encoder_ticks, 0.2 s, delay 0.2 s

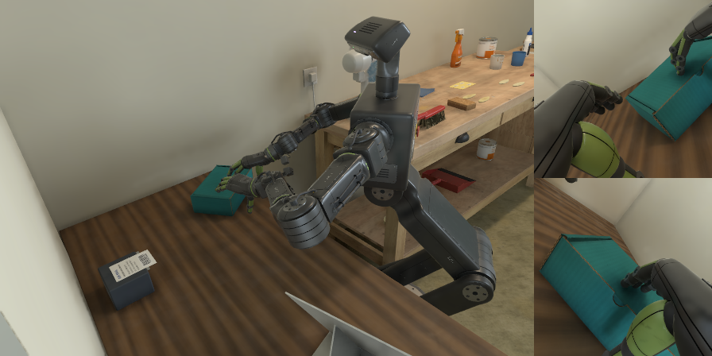R joints 63 27 -85 109 10 -57 68, 514 45 63, 37 21 -90, 78 46 43, 96, tips 15 -12 123, 21 96 126, 4 106 125, -12 106 122, -27 103 103. L joints 73 80 -95 137 3 -41 82, 448 225 117, 47 -15 -87, -83 26 -50, 96, tips 15 12 123, 21 -106 124, 4 -106 125, -13 -107 122, -28 -104 102. Torso joints 351. Base. Camera -109 1133 778, 38 -78 -49, -92 -38 -10
2765,2351,1087,3286,2159,1404,2818,96,15,-12,123,21,96,126,4,106,125,-12,106,122,-27,103,103,2874,2960,970,3606,2081,1586,2986,96,15,12,123,21,-106,124,4,-106,125,-13,-107,122,-28,-104,102,351,0,0,2048

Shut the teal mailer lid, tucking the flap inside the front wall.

2776,2351,1090,3290,2181,1394,2810,96,15,-12,123,21,92,127,4,106,125,-12,107,122,-28,105,103,2874,2959,970,3606,2082,1584,2986,96,15,12,123,21,-106,125,4,-106,125,-13,-107,122,-28,-104,102,351,0,0,2048
